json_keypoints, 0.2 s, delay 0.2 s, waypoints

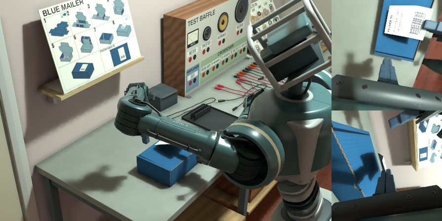R 432 -30 929, 99 2 -10, 10 1 99, 0. L 513 83 965, 0 -16 -99, -100 -1 0, 0. Base. Camera -376 1104 1858, 53 -68 -50, -79 -61 -1
{"right": {"points": [312.4, -32.8, 940.7, 430.7, -30.6, 918.7, 432.7, -30.3, 938.7]}, "left": {"points": [512.9, 101.7, 1083.1, 502.9, 82.7, 964.6, 522.9, 82.9, 964.5]}, "base": [0.0, 0.0, 0.000]}

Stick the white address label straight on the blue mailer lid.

{"right": {"points": [310.7, -46.8, 916.8, 428.8, -44.6, 893.5, 431.1, -44.4, 913.9]}, "left": {"points": [518.8, 16.8, 1054.4, 507.9, 10.8, 934.6, 528.1, 10.9, 934.5]}, "base": [0.0, 0.2, 0.000]}
